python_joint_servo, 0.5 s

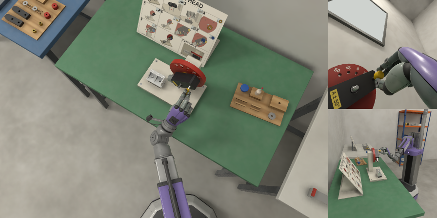R joints -20 72 81 42 75 -34, 730 88 251, 92 -40 2, -12 -22 97, 12, tips 14 32 122, 24 60 122, 6 57 122, -8 29 64, -17 31 56. Torso joints 669. Base. Camera 391 129 1201, 27 4 -96, 11 -99 -1
arm.servo_j([-0.341, 1.258, 0.081, 0.738, 1.305, -0.602])
arm.gripper.move(0.012)
arm.move_thumb(0.014, 0.032, 0.122)
arm.move_index(0.024, 0.060, 0.122)
arm.move_middle(0.006, 0.057, 0.122)
arm.move_ring(-0.008, 0.029, 0.064)
arm.move_little(-0.017, 0.031, 0.056)
torso.move(0.669)
base.move(0.000, 0.000, 0.000)

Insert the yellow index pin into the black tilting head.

arm.servo_j([-0.322, 1.263, 0.091, 0.729, 1.289, -0.591])
arm.gripper.move(0.000)
arm.move_thumb(0.018, 0.052, 0.114)
arm.move_index(0.022, 0.050, 0.120)
arm.move_middle(0.006, 0.051, 0.119)
arm.move_ring(-0.008, 0.029, 0.063)
arm.move_little(-0.017, 0.031, 0.057)
